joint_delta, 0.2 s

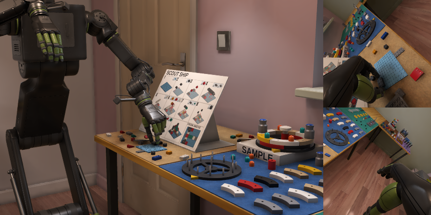R joints 75 43 -57 117 -125 99 -120, 492 -165 347, 0 0 -100, 100 0 0, 96, tips 15 -12 123, 21 106 124, 4 106 125, -13 107 122, -28 104 102. L joints 28 33 -49 91 10 -63 43, 527 206 22, 4 14 -99, -100 4 -3, 16, tips 15 -25 124, 15 -67 126, 6 -45 63, -10 -43 56, -22 -42 51. Torso joints 469. Base. Camera 1794 -647 416, -81 57 -17, 57 82 -1

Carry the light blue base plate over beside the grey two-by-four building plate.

L504505504518506483497504t500503500i500496500m500502506r500502506l500502505 B500500500
